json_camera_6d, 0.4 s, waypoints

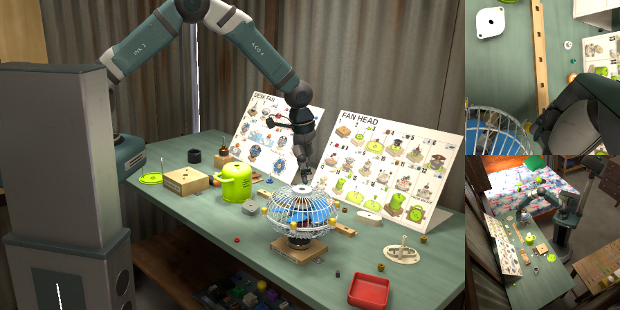R 203 69 1158, 9 96 -27, 22 24 95, 0, tips 21 44 80, 17 47 124, 6 44 75. Base. Camera 615, 0 -94 -33
{"arm": {"position": [0.203, 0.069, 1.158], "rotation": [-0.971, 0.148, 0.186, 0.218, 0.243, 0.945], "gripper": 0.000, "thumb": [0.021, 0.044, 0.080], "index": [0.017, 0.047, 0.124], "middle": [0.006, 0.044, 0.075]}, "base": [0.000, 0.000, 0.000]}

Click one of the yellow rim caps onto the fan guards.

{"arm": {"position": [0.207, 0.068, 1.154], "rotation": [-0.581, -0.031, 0.814, 0.811, 0.060, 0.581], "gripper": 0.000, "thumb": [0.022, 0.044, 0.080], "index": [0.017, 0.048, 0.125], "middle": [0.006, 0.044, 0.075]}, "base": [0.000, 0.000, 0.000]}
